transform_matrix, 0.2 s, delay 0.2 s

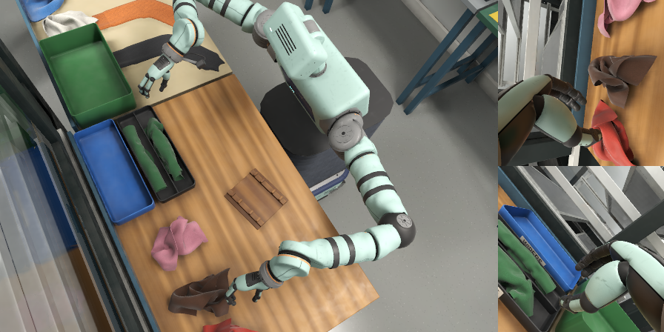R 588 -176 962, 33 7 -94, 92 21 34, 42, tips 13 12 105, 18 67 105, 4 66 106. L 636 469 922, 25 40 -88, -88 47 -4, 41, tips 13 -13 104, 18 -66 105, 3 -66 105. Base. Camera 741 506 1938, -27 -31 -91, -87 49 8
right matrix: -0.221 0.917 0.331 0.588 0.975 0.208 0.075 -0.176 -0.001 0.339 -0.941 0.962; gripper: 0.042; thumb: 0.013 0.012 0.105; index: 0.018 0.067 0.105; middle: 0.004 0.066 0.106
left matrix: -0.402 -0.881 0.247 0.636 -0.788 0.471 0.396 0.469 -0.465 -0.036 -0.885 0.922; gripper: 0.041; thumb: 0.013 -0.013 0.104; index: 0.018 -0.066 0.105; middle: 0.003 -0.066 0.105
base: 0.000 0.000 0.000

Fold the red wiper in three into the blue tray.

right matrix: -0.221 0.917 0.331 0.588 0.975 0.208 0.075 -0.176 0.000 0.339 -0.941 0.962; gripper: 0.041; thumb: 0.013 0.013 0.105; index: 0.018 0.066 0.105; middle: 0.004 0.065 0.106
left matrix: -0.533 -0.729 0.430 0.636 -0.641 0.680 0.356 0.478 -0.551 -0.086 -0.830 0.914; gripper: 0.035; thumb: 0.013 -0.015 0.104; index: 0.018 -0.063 0.105; middle: 0.003 -0.064 0.105
